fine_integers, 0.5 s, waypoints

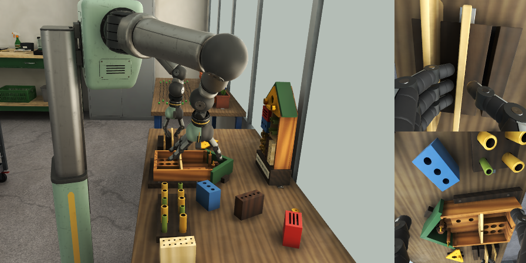R 313 -196 182, 10 29 -95, -94 33 1, 126, tips 0 -75 145, 23 95 135, 0 74 147, -23 95 135. L 386 356 65, -6 2 -100, 96 -26 -7, 16, tips 0 18 145, 23 -16 147, 0 -16 147, -23 -16 147. Base. Camera -92 -1209 659, 34 88 -33, 94 -35 4
31255,-19581,18237,-16612,23460,2709,12610,0,-7537,14502,2303,9548,13523,0,7398,14652,-2303,9547,13524,38572,35650,6528,-24501,-18725,547,1632,0,1779,14457,2303,-1633,14655,0,-1623,14685,-2303,-1614,14692,0,0,0

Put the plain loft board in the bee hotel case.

31246,-19585,18238,-16609,23460,2712,12610,0,-7522,14511,2303,9949,13162,0,7388,14651,-2303,9949,13162,38552,35659,6524,-24507,-18726,546,70,0,1317,14519,2303,-714,14662,0,-669,14696,-2303,-774,14659,0,-2,-2
